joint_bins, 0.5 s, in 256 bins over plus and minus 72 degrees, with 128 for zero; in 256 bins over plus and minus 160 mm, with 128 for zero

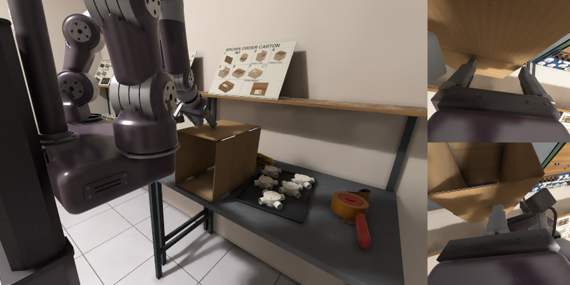R joints -27 -14 41 135 5 -28 9, 369 -45 301, 66 28 -69, -26 95 14, 0. L joints -34 16 23 120 53 -27 -22, 461 16 273, 68 -2 -73, -1 100 -4, 94. Torso joints 798. Base. Camera -171 -557 456, 74 60 -30, 64 -77 2

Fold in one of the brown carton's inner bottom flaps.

128 137 133 126 126 116 130 0 128 128 129 128 127 128 129 255 130 128 128 128
